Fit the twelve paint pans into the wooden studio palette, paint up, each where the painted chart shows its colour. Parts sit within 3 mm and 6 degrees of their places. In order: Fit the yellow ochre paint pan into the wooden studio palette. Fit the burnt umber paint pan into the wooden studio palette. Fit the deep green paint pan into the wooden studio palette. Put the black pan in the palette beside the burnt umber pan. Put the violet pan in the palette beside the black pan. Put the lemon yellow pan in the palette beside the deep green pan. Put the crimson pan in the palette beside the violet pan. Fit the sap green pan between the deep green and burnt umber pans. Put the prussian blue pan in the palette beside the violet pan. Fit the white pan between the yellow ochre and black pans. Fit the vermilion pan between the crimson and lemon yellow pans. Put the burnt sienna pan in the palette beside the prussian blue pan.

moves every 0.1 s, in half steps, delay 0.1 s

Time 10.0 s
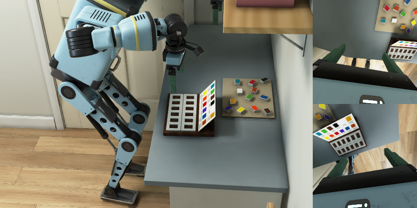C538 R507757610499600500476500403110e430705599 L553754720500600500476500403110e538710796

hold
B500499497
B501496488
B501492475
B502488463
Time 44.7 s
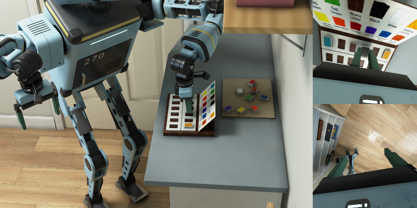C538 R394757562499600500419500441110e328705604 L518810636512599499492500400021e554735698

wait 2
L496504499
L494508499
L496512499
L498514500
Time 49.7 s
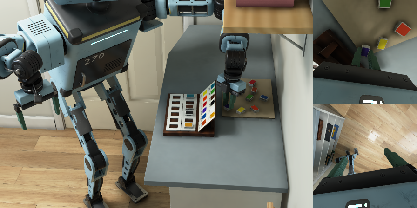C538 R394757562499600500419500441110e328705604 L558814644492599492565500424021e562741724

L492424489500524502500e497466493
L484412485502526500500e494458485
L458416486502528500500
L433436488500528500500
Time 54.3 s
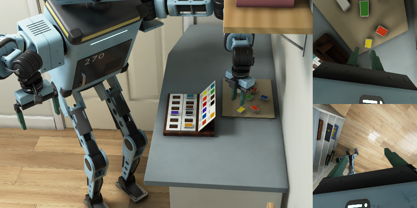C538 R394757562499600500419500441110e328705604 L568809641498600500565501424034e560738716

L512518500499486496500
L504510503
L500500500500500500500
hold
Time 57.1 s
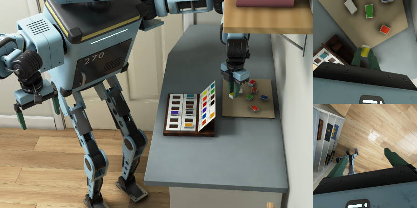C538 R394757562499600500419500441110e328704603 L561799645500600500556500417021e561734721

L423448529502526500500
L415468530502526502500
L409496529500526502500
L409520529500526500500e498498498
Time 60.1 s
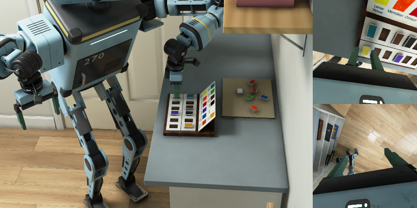C538 R394757562499600500419500441110e328705604 L508812667500600501495501400034e561737719

L573488555500468500500e507500618
L582492557500468500500e496502621
L587496552500470500500
L595500541500470500500
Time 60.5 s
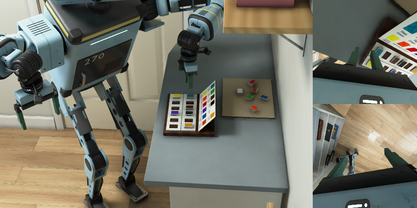C538 R394757563499600500419500441110e328705604 L523809678500600500518500402034e561737743

L601502529500468500500
L605504518500468498500
L604504509502470498500
L604504508502470500500
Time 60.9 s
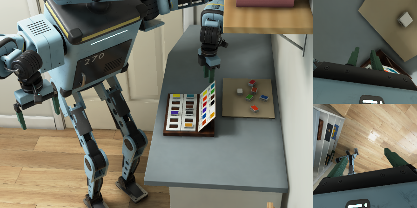C538 R394757563500600500419500441110e328705604 L545809685500600499541500409034e558741760

L604504506500468500500
L604504506498468498500e502494498
L602504505500470498500
L598506505500470498500
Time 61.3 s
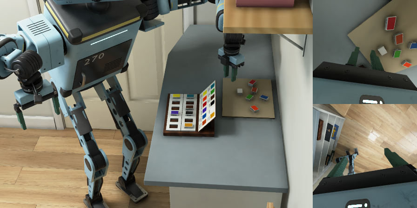C538 R394757563499600500419500441110e328705604 L568810686499600500561500421034e557741762

L588512505500470498500
L568512504500472498500
L546512503500476498500
L522508501500486498500
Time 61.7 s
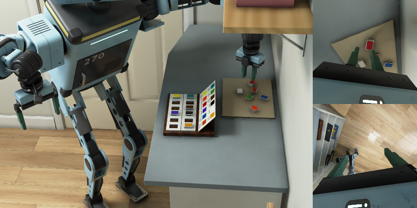C538 R394757562499600500419500441110e328705604 L587812688500600500577500437034e558741758

hold
L500500500498498500500
hold
L500500500500500500500
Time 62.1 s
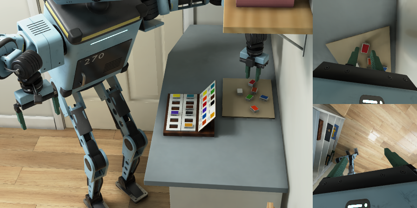C538 R394757562499600500419500441110e328705604 L590813688500600500581500442034e559741757

L500502500
L500514500
L500524500502500500500
L500526502
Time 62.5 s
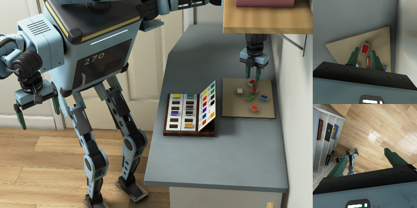C538 R394757562499600500419500441110e328705604 L590814688500600500582500442034e559742757

L500522502
hold
L500502500
L500500500500500500482
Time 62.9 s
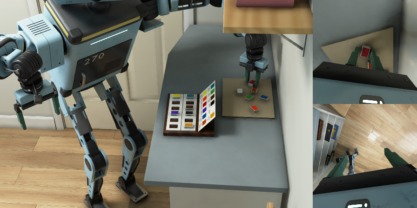C538 R394757562499600500419500441110e328705604 L590818688500600500582500442034e559743756

hold
hold
hold
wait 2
L500480500500500500504
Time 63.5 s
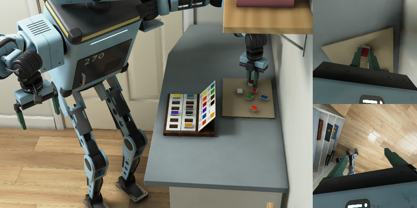C538 R394757562499600500419500441110e328705604 L590818688500600500582500442021e559743756

L496462499500502500500
L478462497500510500500
L454472495500520500500
L428476491500526500500e495492518
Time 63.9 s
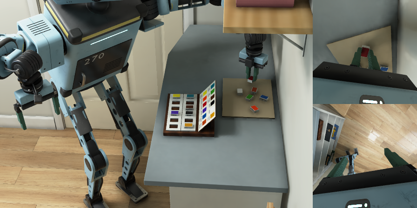C538 R394757563499600500419500441110e328705604 L588813688500600500580500439021e558742758

L410476491500528500500e495490518
L399480489500528502500
L394484490500528502500
L394486490500526502500
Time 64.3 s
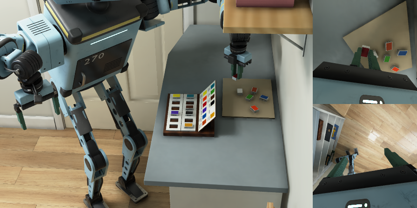C538 R394757562499600500419500441110e328705603 L569808686501600500565500424021e557740761

L395488488500528502500
L397488485502528500500
Re500500500 L398488479502528500500e513482455
L405490461500528502500e516476432
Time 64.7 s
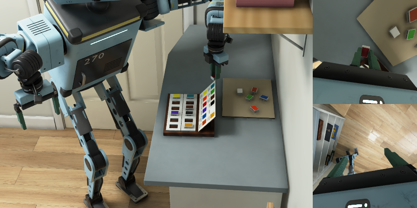C538 R394757563499600500419500441110e328705604 L546805683501600500548500412021e558740759

L411496446500528502500e516476405
L421504432500528502500e514480391
L431510423500528502500e506486380
L433516419500528500500e497488374
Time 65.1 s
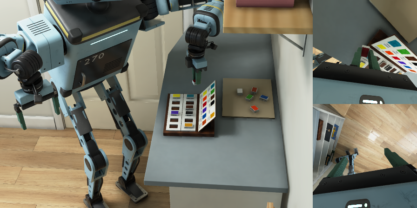C538 R394757563499600500419499441110e328705604 L526804672500600500528500404021e561735739

L433518419498526500500
L436518426498526502500
L443520435498528502500
L457520451500526500500
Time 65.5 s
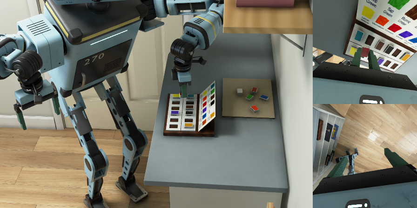C538 R394757562499600500419499441110e328705604 L512807655500600500508500400021e559734713

L469516467500522500500
L484508483498512500500
L497502495498504500500
hold
